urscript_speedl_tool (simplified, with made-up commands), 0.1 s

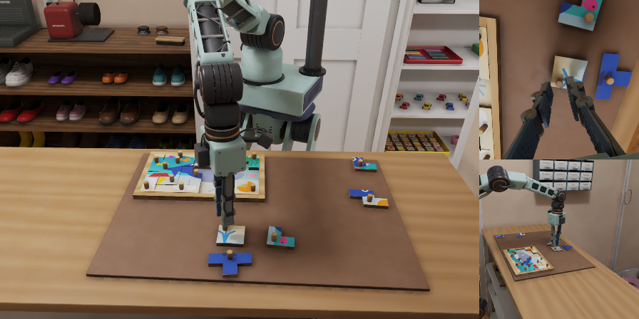R -32 552 671, 0 100 0, 35 0 -94, 24. Base. Camera 618, 0 54 84, 100 0 0

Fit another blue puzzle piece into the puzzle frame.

speedl(in_tool([0.000, 0.003, 0.071, 0.00, 0.00, 0.00]), a=5)
rq_move(211)
set_base([0.000, 0.000, 0.00])
